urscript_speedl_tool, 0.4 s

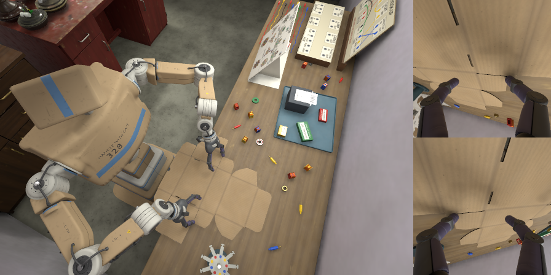R -75 954 104, 50 86 12, 28 -28 92, 89, tips 0 -53 146, 0 52 147. L 29 954 331, 24 86 -45, 52 28 81, 88, tips 0 52 146, 0 -53 147. Base. Camera 1785, -2 90 44, 100 3 0

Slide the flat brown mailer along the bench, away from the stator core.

speedl(in_tool([-0.005, -0.002, -0.008, 0.00, 0.00, 0.00]), a=5) # right
rq_move(77) # right
set_thumb([0.000, 0.000, 0.000]) # right
set_index([0.000, 0.000, 0.000]) # right
speedl(in_tool([-0.001, -0.003, -0.010, 0.00, 0.00, 0.00]), a=5) # left
rq_move(75) # left
set_thumb([0.000, 0.000, 0.000]) # left
set_index([0.000, 0.000, 0.000]) # left
set_base([0.000, 0.000, 0.000])
